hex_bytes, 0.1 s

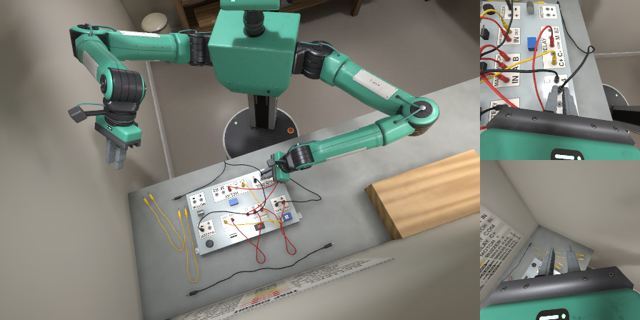R -386 554 241, -40 71 -58, -82 0 57, 22. L 10 943 325, -64 77 -3, -4 1 100, 11. Base. Camera 1033, -9 92 39, 100 10 0

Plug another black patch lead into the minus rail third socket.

800800800800800800CC3800800800800800800FFF800800800
